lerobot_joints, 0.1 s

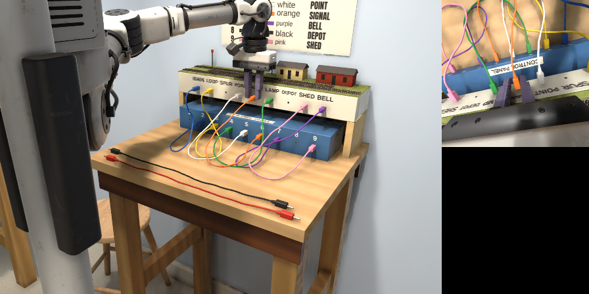R joints -40 101 88 70 -99 -95 -31, 861 43 137, 1 0 -100, 1 100 0, 20. Torso joints 630. Base. Camera -59 -447 407, 77 50 -38, 55 -84 1
{"j1.pos": -39.8, "j2.pos": 100.7, "j3.pos": 87.5, "j4.pos": 70.3, "j5.pos": -99.1, "j6.pos": -95.3, "j7.pos": -30.9, "grip.pos": 18, "t1.pos": 630.3, "forward.pos": 0.0, "left.pos": 0.0, "turn_left.pos": 0.0}

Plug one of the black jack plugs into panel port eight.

{"j1.pos": -43.6, "j2.pos": 101.2, "j3.pos": 84.3, "j4.pos": 77.8, "j5.pos": -100.4, "j6.pos": -95.7, "j7.pos": -29.6, "grip.pos": 18, "t1.pos": 630.3, "forward.pos": 0.0, "left.pos": 0.0, "turn_left.pos": 0.0}
